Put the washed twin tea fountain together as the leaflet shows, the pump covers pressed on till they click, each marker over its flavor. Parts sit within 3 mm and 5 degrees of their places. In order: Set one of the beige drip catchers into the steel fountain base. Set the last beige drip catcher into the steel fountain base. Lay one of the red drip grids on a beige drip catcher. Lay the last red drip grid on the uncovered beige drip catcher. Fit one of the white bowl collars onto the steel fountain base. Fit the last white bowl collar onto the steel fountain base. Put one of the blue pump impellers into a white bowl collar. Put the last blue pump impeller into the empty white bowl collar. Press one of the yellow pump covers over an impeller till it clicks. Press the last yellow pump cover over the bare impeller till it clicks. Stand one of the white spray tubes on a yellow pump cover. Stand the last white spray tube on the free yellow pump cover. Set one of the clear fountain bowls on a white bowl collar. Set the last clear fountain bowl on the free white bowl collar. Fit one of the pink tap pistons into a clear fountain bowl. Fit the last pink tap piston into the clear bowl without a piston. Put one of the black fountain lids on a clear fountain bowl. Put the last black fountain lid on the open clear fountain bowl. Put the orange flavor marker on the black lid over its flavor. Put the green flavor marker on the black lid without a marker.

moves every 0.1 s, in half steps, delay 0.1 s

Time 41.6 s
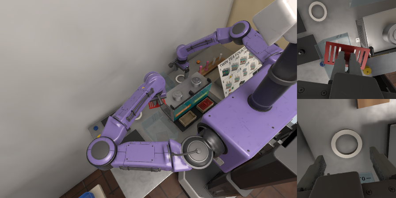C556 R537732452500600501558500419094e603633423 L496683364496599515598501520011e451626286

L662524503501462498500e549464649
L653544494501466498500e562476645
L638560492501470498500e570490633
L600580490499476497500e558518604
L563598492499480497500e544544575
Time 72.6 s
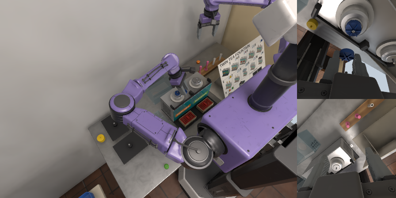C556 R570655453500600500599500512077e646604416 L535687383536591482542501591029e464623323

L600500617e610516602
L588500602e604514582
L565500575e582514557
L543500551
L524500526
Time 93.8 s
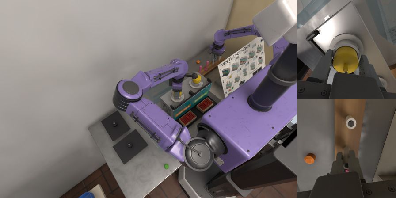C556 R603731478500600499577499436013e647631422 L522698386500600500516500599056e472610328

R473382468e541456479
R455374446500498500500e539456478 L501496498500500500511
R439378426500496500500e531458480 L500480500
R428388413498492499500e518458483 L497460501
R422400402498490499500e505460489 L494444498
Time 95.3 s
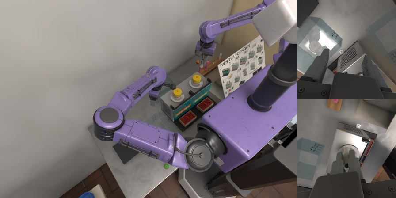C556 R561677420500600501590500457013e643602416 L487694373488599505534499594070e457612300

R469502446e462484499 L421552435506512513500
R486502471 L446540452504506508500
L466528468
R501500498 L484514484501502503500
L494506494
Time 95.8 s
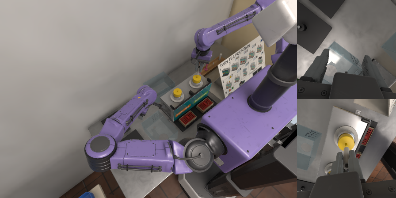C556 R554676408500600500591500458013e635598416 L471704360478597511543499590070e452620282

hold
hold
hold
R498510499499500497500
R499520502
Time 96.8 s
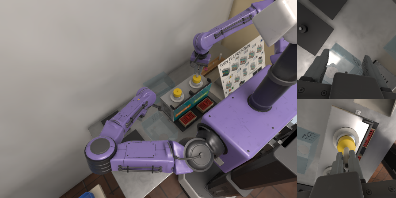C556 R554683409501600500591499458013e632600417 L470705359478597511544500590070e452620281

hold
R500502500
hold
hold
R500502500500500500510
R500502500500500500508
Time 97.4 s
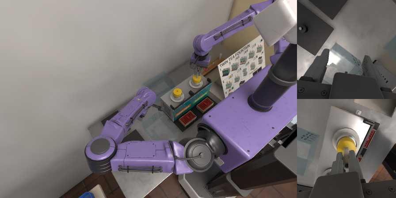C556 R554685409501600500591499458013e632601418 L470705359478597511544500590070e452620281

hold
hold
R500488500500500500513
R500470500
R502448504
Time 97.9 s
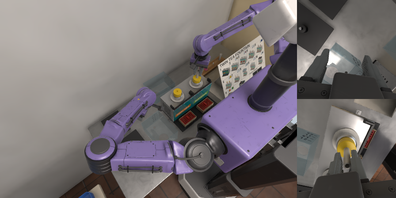C556 R554685409501600500591499458029e632601418 L470705359478597511544500590070e452620281

R507434512
R523432534e541490486
R548442568501502498500e563506489
R572460601504506498500e578524492
R592480622508508496503e583534491
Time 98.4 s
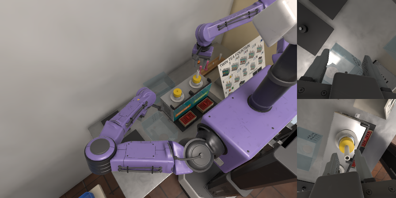C556 R557672414501600500591499458034e639598415 L470705359478597511544500590070e452620281

R603500630511512495500e579542490
R607516632513514492500e572546490
R606530629516516491500e559546491
R606544626517518490500e550548493
R603558622514520490500e541550496
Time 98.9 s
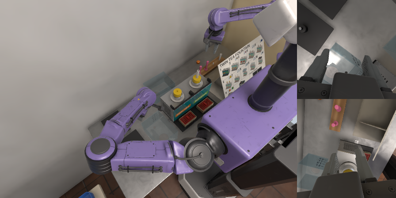C556 R579672441504600507587500450037e656607413 L470705359478597511544500590070e452621281

R603570620513520492500
R599580615510516492500
R595590610509514494500
R586600601508510496500
R579612594507508497500
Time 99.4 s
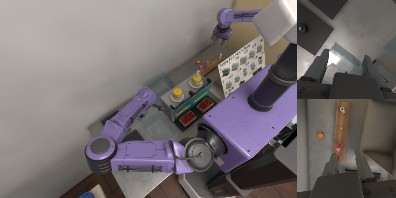C556 R598684465510599513580500440037e662617413 L470705359478597511544500590070e452620281

R568618582e479534520
R553618564504502498500e473536523
R535600545
R521576526
R510546514
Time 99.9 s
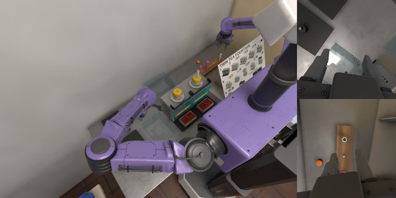C556 R614711483513598515577499436037e658624417 L470705359478597511544500590070e452620281

hold
R500508500
hold
hold
R501514503
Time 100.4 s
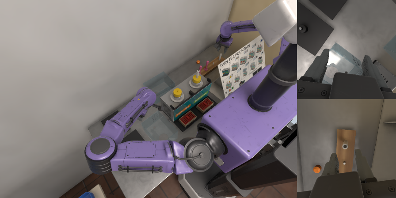C556 R616717485513598516577500436037e656625418 L470705359478597511544500590070e452620281

R502530508
R506552513
R507564514
R508564513
R506554509
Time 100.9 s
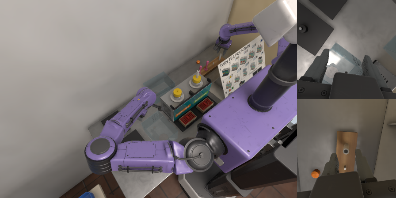C556 R616724487513598516577500436037e652628420 L470705359478597511544500590070e452620281

R504538505
R503524502
R502512501
hold
hold
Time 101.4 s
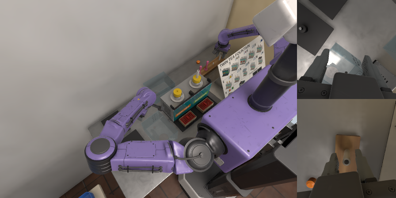C556 R617733488513598516577500436037e648631422 L470705359478597511544500590070e452620281

R500500500500500500473
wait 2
R500502500
hold
R500502500500500500496
hold
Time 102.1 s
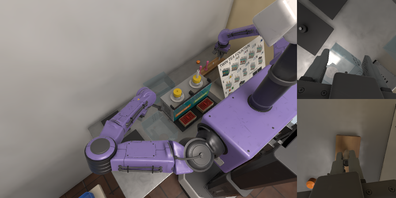C556 R617733488513598516577500436013e648631422 L470705359478597511544500590070e452620281

hold
R500482500e513496494 L501494503498508499462
R500460500e524490490 L502488501498520499500
R492426494500498500500 L503484502498540496500
R480402484500496500500 L507484500496558495500
R452386463500494500500 L509484501494572494500
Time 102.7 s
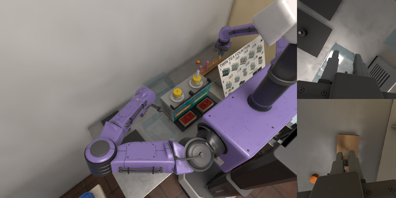C556 R617725488513598516578500437013e651630421 L470703359481597513557500582032e452621279

R426386441500492500500 L511488502493580493500
R403398423498488499500e511460488 L511492502492582494500e498512484
R393412411498484499500 L511494502492582494500e499510490
R386424404498478499500 L512496501491582496500e498512499
R385432399498472499500 L510498499489582498500
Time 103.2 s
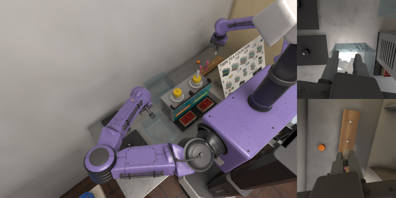C556 R599702474512598518583501444013e656620417 L473701360494599515593500536032e452623274

R384438393497468501500 L510498499488584499500
R383444390497464501500e455456506 L510500499490584501500
R384450386497462501500e447460508 L509500501490582501500
R385454384500460500500e438460506 L510500499491582503500
R386458380500460500500e427456504 L511500502491582503500
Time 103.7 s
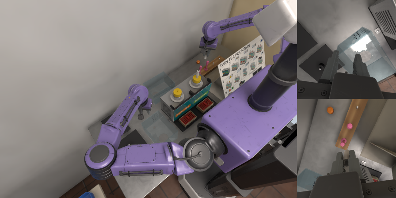C556 R574690451507598520594500466013e648611418 L475701360502600508596500474032e452623277

R387460378500460500500e420456501 L512502501492582504500
R389462375497462501500e410456498 L513504502492574504500
R391466372497466501500e404458493 L513504502494564506500
R393468368499470502500e396458486 L512502503497546505500
R396472368500474500500e389462479 L508502503498530503500
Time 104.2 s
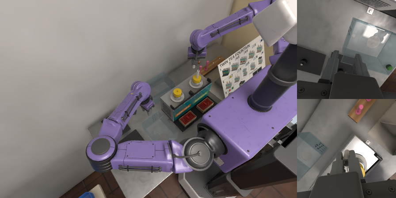C556 R550681424502598521600500494013e630601418 L478701360501600501567500426032e451624282

R398476364500480500500e385466471 L504502501499516502500
R401480364497484501500e383470462
R411486371497488501500e391476458
R425490385499490502500e405482455
R445498413e430492465
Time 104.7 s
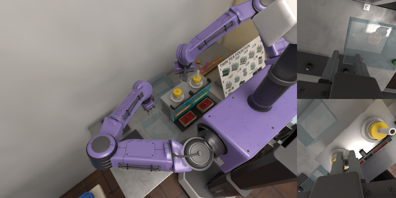C556 R529676396499598521600499507013e606594411 L478702360500600500559500420032e452623284

R465502441 L502498501
R482504469
hold
hold
hold
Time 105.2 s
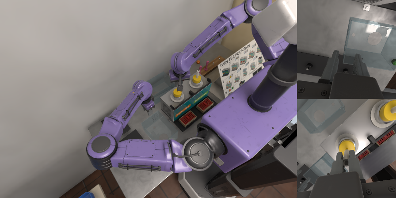C556 R523676386498598521600500509013e595592406 L478701360500600500559500420032e452624284

hold
R499508502 L501518498
R498520503498500499500 L501538498
R498534503 L501568498
R499542502 L500586500
R499538502e489520509 L498596499501500498500e498542521
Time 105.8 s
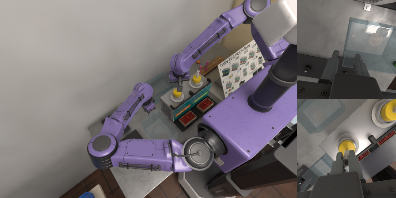C556 R522679386498598521600500509013e594594406 L479707360500600500560500420032e451625285

R500528500 L500590500e500542522
L500576500e499538516
L500562500
R500502500 L500542500
L500530500
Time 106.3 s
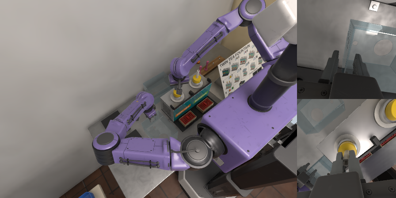C556 R522684386498598521600500509013e593596407 L478725360500600500559500420032e451633290

L500514500
hold
hold
L500500500500500500468
hold
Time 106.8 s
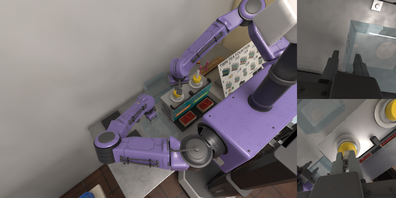C556 R522684386498598521600500509013e592596407 L478729360500600500560500420032e451635291

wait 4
R500500500
hold
hold
hold
R500500500500500500510 L500484500
R500500500500500500508 L500462500
L500430500500504500500
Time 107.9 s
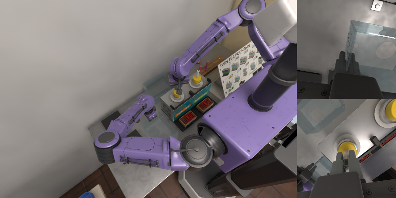C556 R522684386498598521600500509013e592596407 L478729360500600500560500420007e451634291

L503400499498512499500
L503372499498524499500e501454469
R501496498500500500513 L503352499498534499500e501454462
R501482496 L503344499498548499500
R503462492 L504344498500560500500
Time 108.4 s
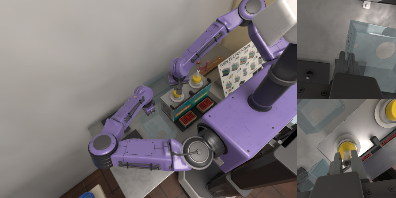C556 R522684386499598520600500509029e592596407 L478707360500600501550500413007e451626285

R508446496e523476494 L511354498500572500500
R518436505e538476501 L521366497500578500500
R540440537497500501500e567484518 L534384499497582501500
R566448571496500499536e599492532 L545400504497582501500
R588462602493500500500e625506543 L556418506497582501500
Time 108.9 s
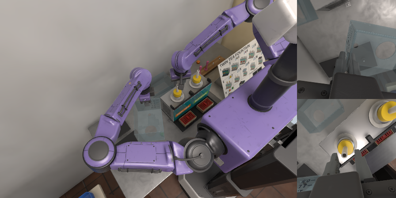C556 R525673387498598520600500509034e599591407 L481677360500600501499501400007e453617280

R601470618491500499500e640522543 L564430509498582499500
R607478625489500498500e643536538 L568442510498582499500
R609486624488500497500e638546528 L568452510498582499500
R607496625485500497500e628554518 L570460511497580501500
R607502625482500498500e614558509 L570466514497580501500
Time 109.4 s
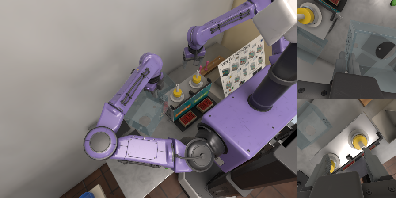C556 R546667412498599513600501510070e628596416 L494662361500600500440501420007e454611287

R604510628482500498500e599560504 L574470516499580502500
R605514631485500497500e582556500 L574474516500580500500
R602520631491500496500e564550497 L577476515500580500500
R598522631494500498500e550546497 L578480516497580501500
R589522622 L581482519499580502500
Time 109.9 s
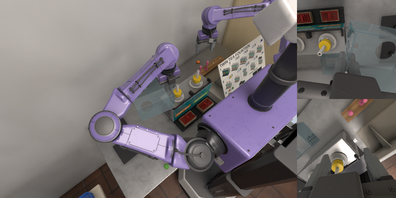C556 R568668440499600501600501510070e650609417 L510656365500600500405500470007e457609300

R577522612 L586484522499580502500
R557518584 L593486524499580502500e540506587
R537512556 L600488526499580502500
R517506528501500498500 L613492530502580501500
L625494536502576501500
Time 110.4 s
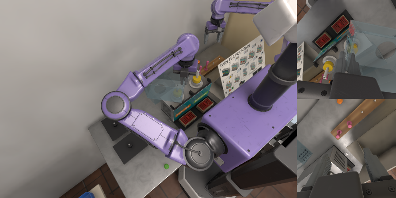C556 R583672460499600500600501510070e655615417 L528653369500600499404500526007e465609318

L639500540502570501500e598512609
L646504545502558501500e613514605
L642510543502546501500e613520590
L625514540502534501500
L592524528503520499500
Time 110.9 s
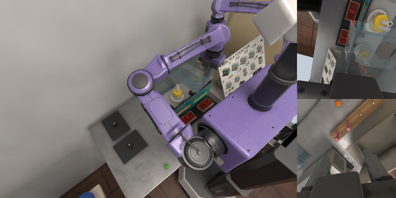C556 R584673463500600500600500510070e654615417 L559653379499600499434501575007e486612341

L557538519503510499500
L525564509
R498498499 L507580504
L499576502e493554507
L497556501
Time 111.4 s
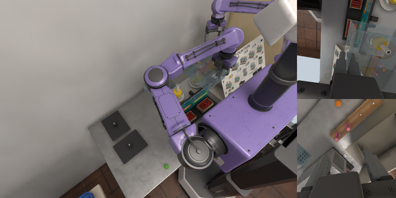C556 R584673463500600500600500510070e654615417 L573663383500600499442501582007e497620349

L498528499
L498510499
hold
L498498499503500502500
L500498500
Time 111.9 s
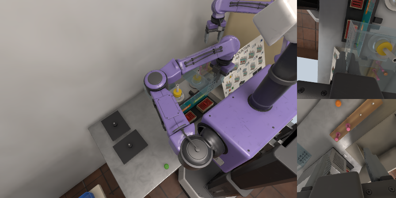C556 R584673463500600500600500510070e655615417 L573671383500600499442501581007e496625349

L500498500
L500500500
L499508502503500502500
L498522503506500502500
L498542503
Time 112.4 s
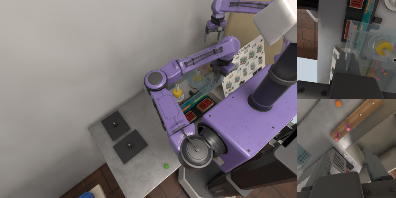C556 R584673463500600500600500510070e655615417 L573672383500600500442500581007e496625349

L499558502
L500564500
Re500500500 L500558500e500544500
L498542499e500536500
L498528499e498526499
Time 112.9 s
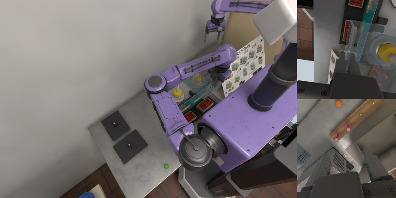C556 R584673463500600500600500510070e655615417 L572683384499600501442499581007e496633350

L500514500e498510499
L500504500
hold
hold
hold
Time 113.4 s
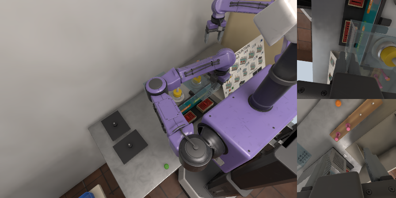C556 R584673463500600500600500510070e655615417 L573687383499600502442498581007e496636350

L499502502500500500510
L499502502500500500507
hold
hold
L501490498500500500506
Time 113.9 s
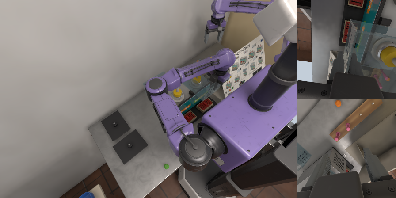C556 R584673463500600500600500510070e655615417 L572687384499600502442498581014e496636350

L501472498
L501446498
L500422500
L486414503500492500500
L462422513500480500500e478446486
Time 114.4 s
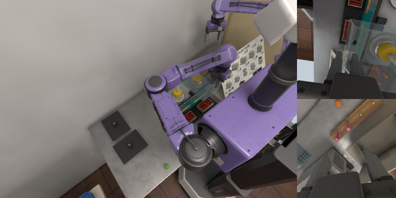C556 R584673463500600500600500510070e655615417 L572680384499600502442498581020e496630350

L429440523500460500512e459456475
L401458532500440500500e438466463
L391474533500426500500
L399486529500418500500
L416494521500418500500
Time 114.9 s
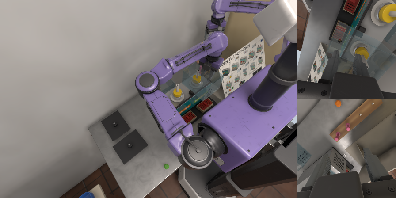C556 R584673463500600500600500510070e655615417 L560667388499600502423498563032e487620344

L428498517500416500500e465472467
L437502515500418500500e473478472
L442504514500418500500e477476473
L446506512502418501500e481476475
L450506510502418501500
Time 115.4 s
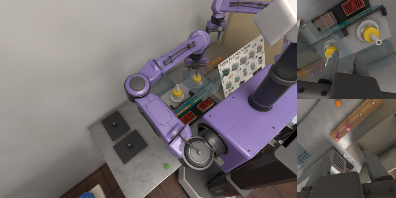C556 R584673463500600500600500510070e655615417 L542666392498600501400498505032e479614337

L453508509502418501500
L454508510502418501500
L456508509500418500500e492476480
L458508508500418500500e492480483
L458510508500418500500e494482484
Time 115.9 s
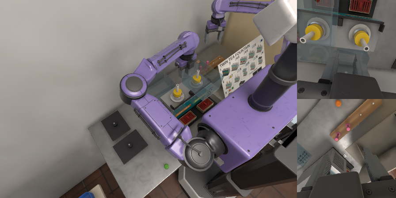C556 R584673463500600500600500510070e655615417 L531668395498600500420498440032e476608332

L460512509502418501500e497480486
L460512509502418501500e501480488
L461512508502418501500e499480487
L461512508500418500500e501480488
L461512508501416498500e502482489
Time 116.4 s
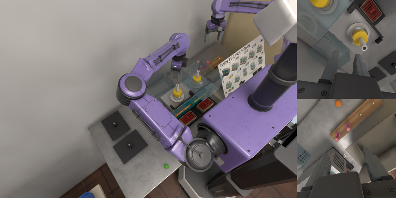C556 R584673463500600500600500510070e655615417 L522671397497600500471499404032e476604329

L463514509501416498500e504482491
L463514509500418500500e503486492
L463516509500418500500
L461516508500418500500
L460518509502418501500
